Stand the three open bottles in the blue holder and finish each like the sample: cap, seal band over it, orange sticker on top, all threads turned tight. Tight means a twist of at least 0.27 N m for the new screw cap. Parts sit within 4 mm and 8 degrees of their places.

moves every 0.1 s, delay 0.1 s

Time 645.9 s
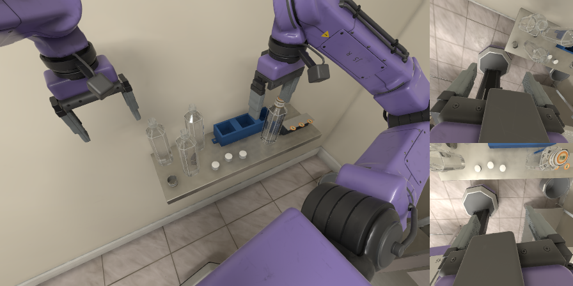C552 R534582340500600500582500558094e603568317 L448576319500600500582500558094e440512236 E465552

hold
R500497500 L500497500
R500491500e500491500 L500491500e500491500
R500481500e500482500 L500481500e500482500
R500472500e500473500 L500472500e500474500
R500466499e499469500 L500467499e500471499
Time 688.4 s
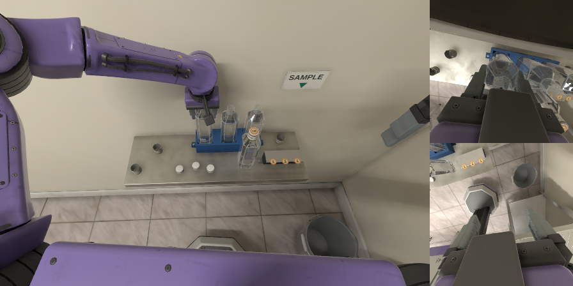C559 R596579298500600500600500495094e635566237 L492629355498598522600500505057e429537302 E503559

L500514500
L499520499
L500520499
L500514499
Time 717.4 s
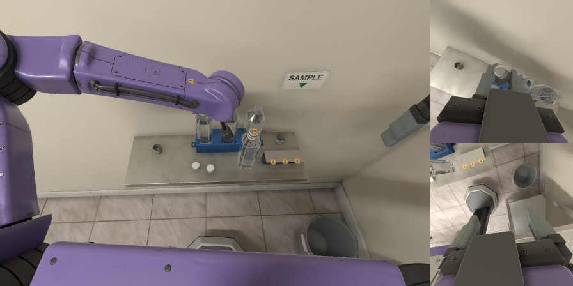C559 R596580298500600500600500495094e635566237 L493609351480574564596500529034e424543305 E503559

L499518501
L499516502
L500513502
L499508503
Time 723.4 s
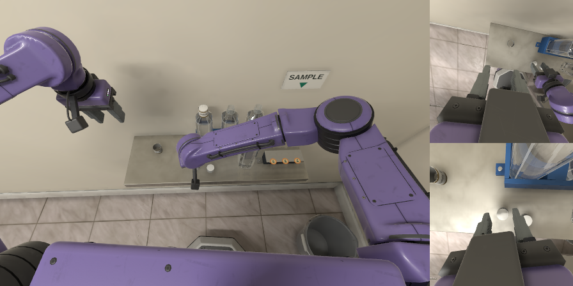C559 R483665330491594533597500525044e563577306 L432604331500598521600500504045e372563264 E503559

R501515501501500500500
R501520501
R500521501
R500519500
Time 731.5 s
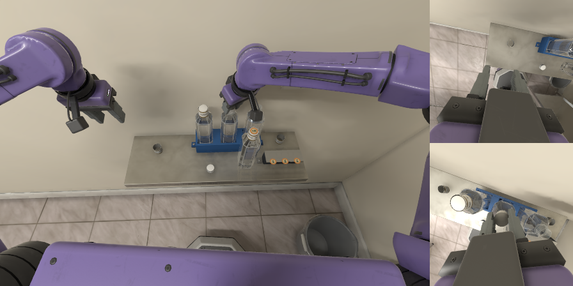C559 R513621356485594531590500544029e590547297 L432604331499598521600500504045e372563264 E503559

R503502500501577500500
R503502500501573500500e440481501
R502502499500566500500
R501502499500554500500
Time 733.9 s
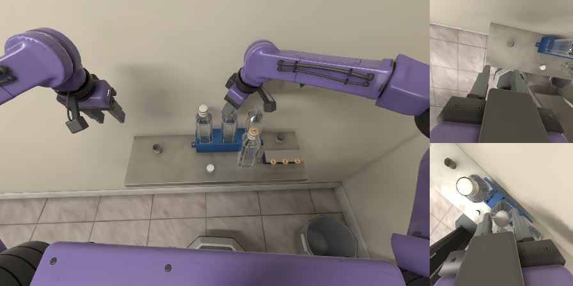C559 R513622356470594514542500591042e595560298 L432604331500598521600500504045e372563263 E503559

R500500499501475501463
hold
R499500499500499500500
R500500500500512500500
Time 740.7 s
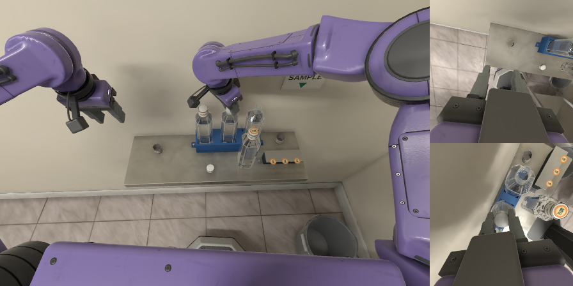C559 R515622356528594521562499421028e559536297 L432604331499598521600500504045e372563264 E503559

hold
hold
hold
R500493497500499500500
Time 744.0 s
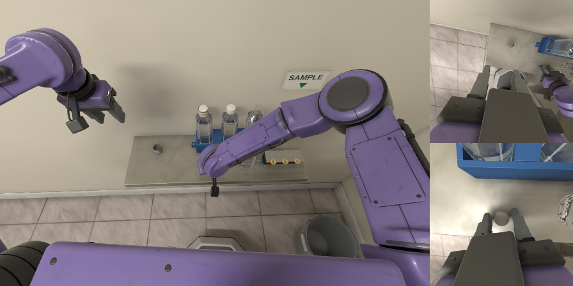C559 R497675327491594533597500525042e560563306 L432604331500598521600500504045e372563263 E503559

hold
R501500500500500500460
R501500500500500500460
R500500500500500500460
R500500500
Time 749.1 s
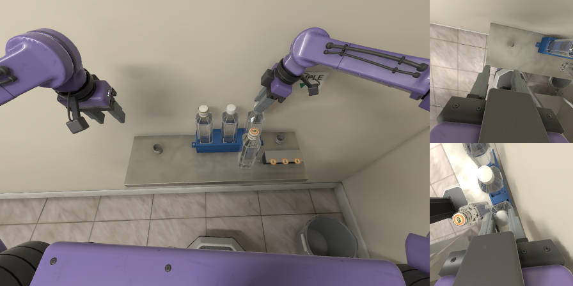C559 R536619357465594505514500599029e607553289 L432605331500598521600500504045e372563263 E503559

R501500500500500499500
hold
hold
R500504500
R500507500500502500500
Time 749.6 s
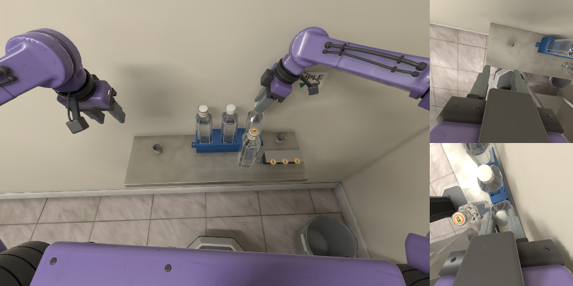C559 R536619357466594505514500599029e606553289 L432604331500598521600500504045e372563263 E503559

R500508500500513500500
R500505501500527500500e504493494
R500502501500546500500
R501502501500560501500
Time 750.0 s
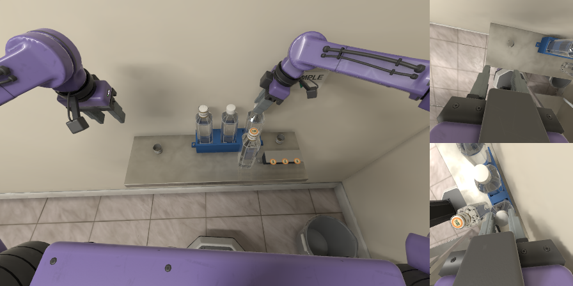C559 R536621357467594508524500597029e606552289 L432604331500598521600500504045e372563263 E503559

R501502501500570501500e483458492
R502502501500575501500
R502502501500578501500e452448499
R502502501500579500500
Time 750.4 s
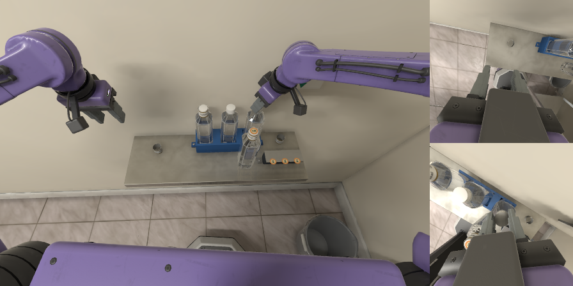C559 R536621357479594527579500561028e602541286 L432604331499598521600500504045e372563264 E503559

R503502500500578500500e430457503
R503502500500577500500
R503502499500573501500e431479505
R502502499500567500500
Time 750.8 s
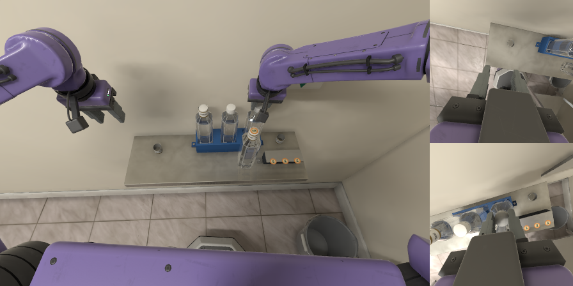C559 R537621358506594533599500483028e583526287 L432604331500598521600500504045e372563264 E503559

R501502498500554500500
R500502499500541500500e465501504
R500502499501525500500
R500502499500514500513
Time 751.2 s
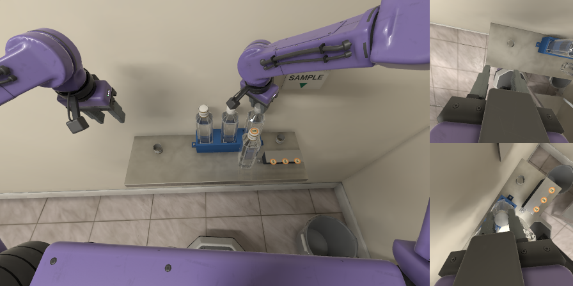C559 R538621357526594523566500425028e565524288 L433604331500598521600500504045e372563264 E503559

hold
hold
hold
R499499500500497500500
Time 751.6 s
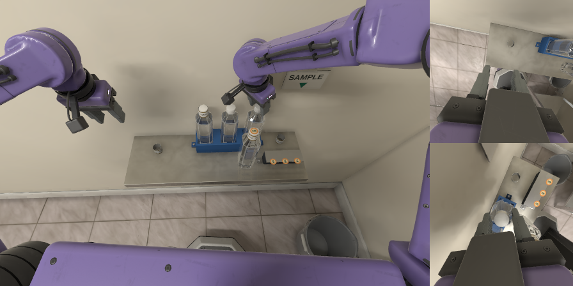C559 R538622357527594520560500420041e563524288 L432604331500598521600500504045e372563263 E503559

R499499500500482500500
R499500501500463500500e532499496
R499500501500443500500
R499500501500430501500e568512495
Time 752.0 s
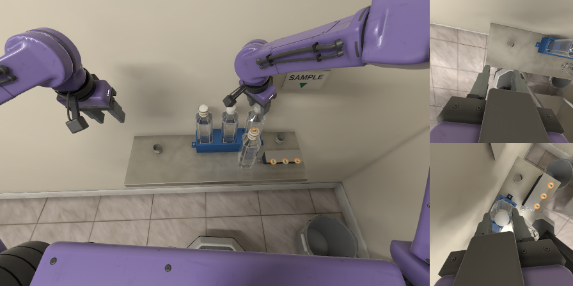C559 R537621357524594524570500429041e566524288 L433604331500598521600500504045e372563263 E503559

R498500500500422501500
R497500500501419501500e580536496
R497500500501418500500
R497500500501418500500e564555499
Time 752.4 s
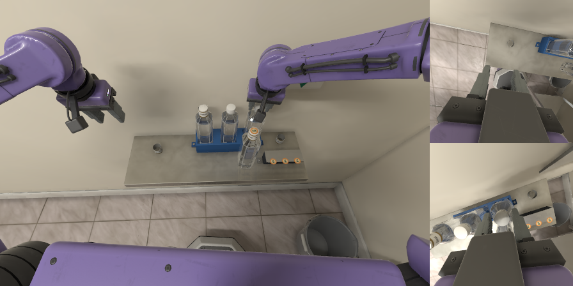C559 R536621357500594533600501498041e587528287 L432604331500598521600500504045e372563264 E503559

R499499500501418500500
R500500499501420501500
R500500498501427501500e517544508
R500500498501437501460
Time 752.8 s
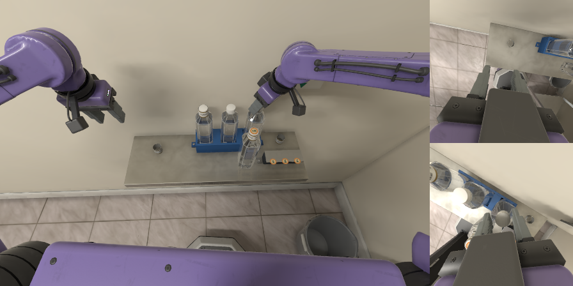C559 R536621357475594522566500575041e605545287 L432604331500598521600500504045e372563263 E503559

R499500498501457501460
R499500499501476501460
hold
R499500500500499500500
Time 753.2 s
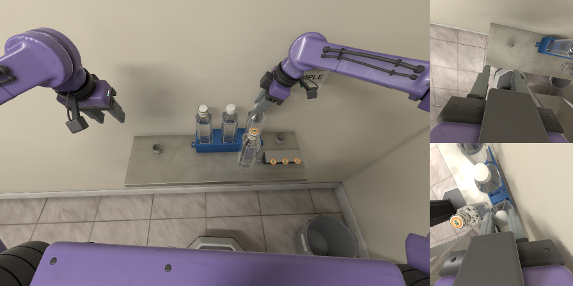C559 R536622356466594505516500599029e606553289 L432604331500598521600500504045e372563263 E503559

R500500501500512500500
R500500501500527500500e504490493
R500500502500546500500
R501500501500560500500
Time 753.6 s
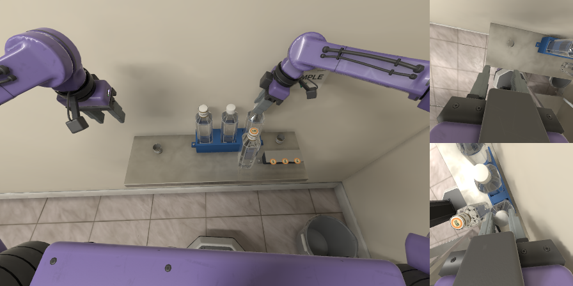C559 R536621357467594510529500596029e606551288 L432604331500598521600500504045e372563263 E503559

R501500501500570500500e483457492
R502500501500575500500
R502500501500578500500e453448499
R503500501500579500500
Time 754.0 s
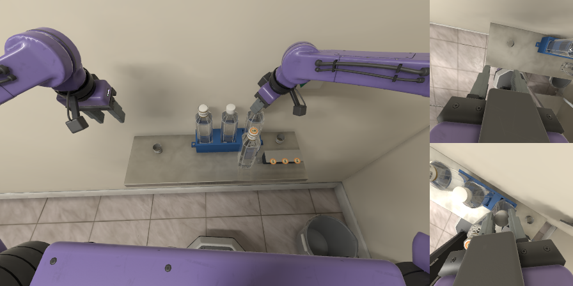C559 R536622357482594528585500552029e599537287 L432604331499598521600500504045e372563264 E503559

R503500501500579500500e430457503
R504500500500577500500
R503500500500573500500e430479504
R502500499501567500500
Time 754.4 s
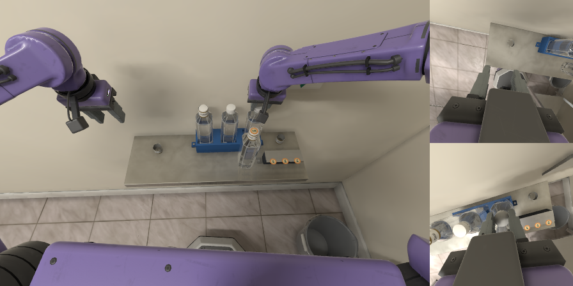C559 R537622357509594532596500473029e578525287 L432604331499598521600500504045e372563264 E503559

R502500499501555499500e451497505
R501500499500541499500
R501500500500525500500
R501500500500513500500
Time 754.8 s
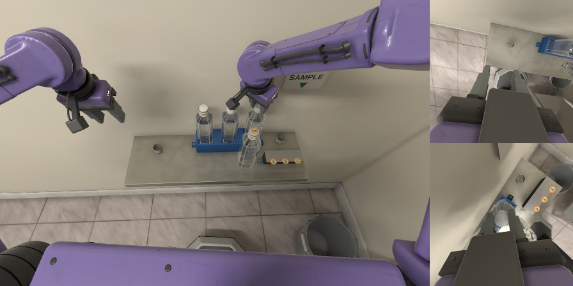C559 R538622357524594523569500427029e566524288 L433604331500598521600500504045e372563264 E503559

hold
hold
hold
R500500500
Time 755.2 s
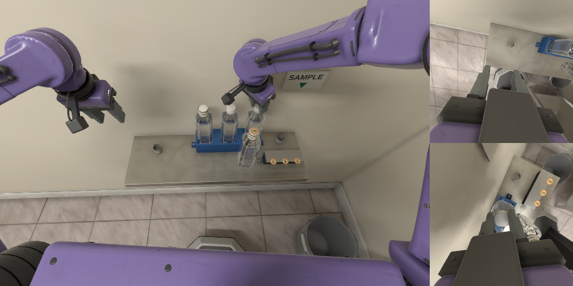C559 R538622357527594521560501420029e564524289 L432604331500598521600500504045e372563264 E503559

R500500500500500500513
hold
hold
hold
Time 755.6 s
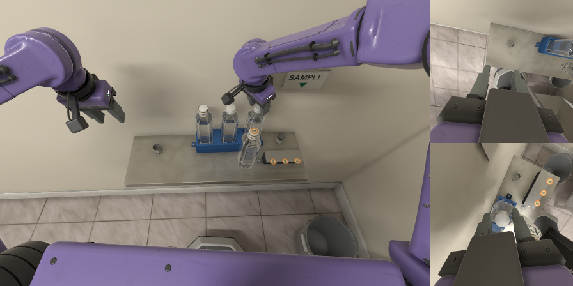C559 R538622357527594521560501420042e564524289 L432604331500598521600500504045e372563263 E503559

R500500500500497500500
R500500500500481500500
R499500501500463500500e530499496
R499500501500443500500
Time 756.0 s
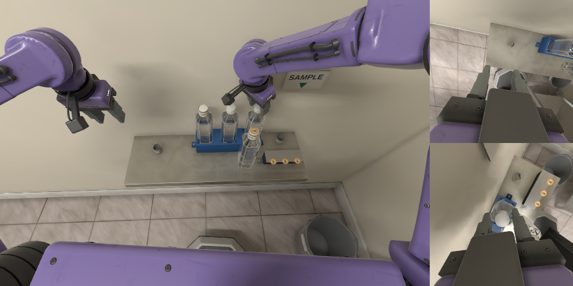C559 R538622357525594523566500425042e567524288 L432604331500598521600500504045e372563263 E503559

R498500500500430500500e566511495
R498500500500423500500
R497500500501419500500e579536496
R497500500501418500500
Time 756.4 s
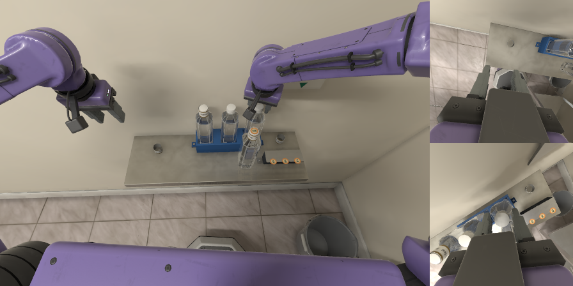C559 R537622357507594532597500477042e581526287 L432604331500598521600500504045e372563264 E503559

R497499500501418500500e565555498
R499499500501418500500
R500499499501420501500
R500500498501427501500
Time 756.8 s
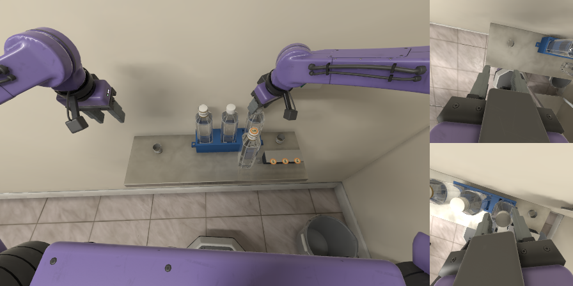C559 R535622357480594527581500559042e602541287 L432604331500598521600500504045e372563263 E503559

R500500498501437501460e506535510
R499500498501457501460
R499500499500476501466
hold
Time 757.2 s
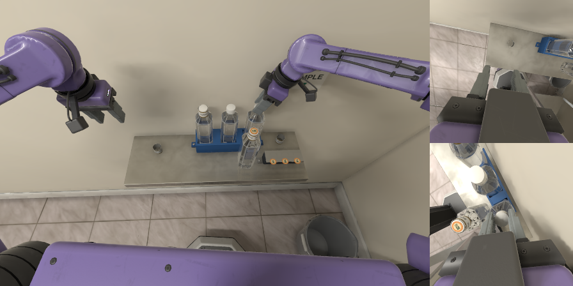C559 R536622357466594506519500598029e606554289 L432604331500598521600500504045e372563263 E503559

R499500500500499500500
R500500500500512500500
R500500501500527500500
R501500501500546500500e502478490
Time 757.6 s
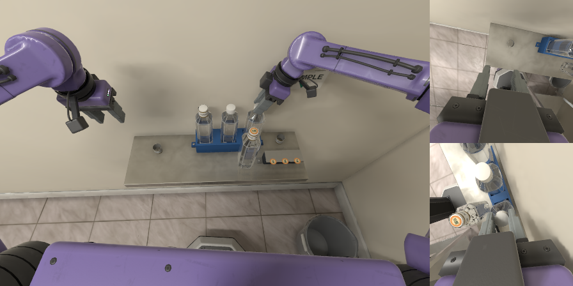C559 R536622357467594507520500598029e606552289 L432604331500598521600500504045e372563264 E503559

R501500501500560500500
R501501501500570500500
R502501501500575500500e467450496
R502501501500578501500
